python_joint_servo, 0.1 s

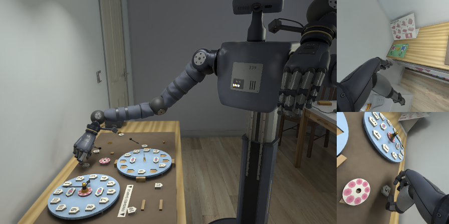R joints 20 39 13 56 59 -59 -75, 555 -578 41, 16 -25 -95, 85 52 1, 19, tips 17 23 107, 17 71 108, 6 44 74, -10 40 66, -21 39 59. L joints 89 64 -55 122 76 -98 52, 476 268 456, 0 0 -100, -100 0 0, 96, tips 15 12 123, 21 -106 124, 4 -106 125, -12 -107 122, -28 -104 102. Torso joints 807. Base. Camera 1042 403 607, -71 -64 -30, -66 75 -2
right.servo_j([0.356, 0.676, 0.220, 0.976, 1.025, -1.026, -1.316])
right.gripper.move(0.019)
right.move_thumb(0.017, 0.023, 0.107)
right.move_index(0.017, 0.071, 0.108)
right.move_middle(0.006, 0.044, 0.074)
right.move_ring(-0.010, 0.040, 0.066)
right.move_little(-0.021, 0.039, 0.059)
left.servo_j([1.549, 1.110, -0.954, 2.123, 1.332, -1.717, 0.906])
left.gripper.move(0.096)
left.move_thumb(0.015, 0.012, 0.123)
left.move_index(0.021, -0.106, 0.124)
left.move_middle(0.004, -0.106, 0.125)
left.move_ring(-0.012, -0.107, 0.122)
left.move_little(-0.028, -0.104, 0.102)
torso.move(0.807)
base.move(0.000, 0.000, 0.000)

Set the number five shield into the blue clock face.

right.servo_j([0.356, 0.671, 0.220, 0.967, 1.028, -1.019, -1.326])
right.move_thumb(0.017, 0.022, 0.107)
right.move_index(0.016, 0.071, 0.108)
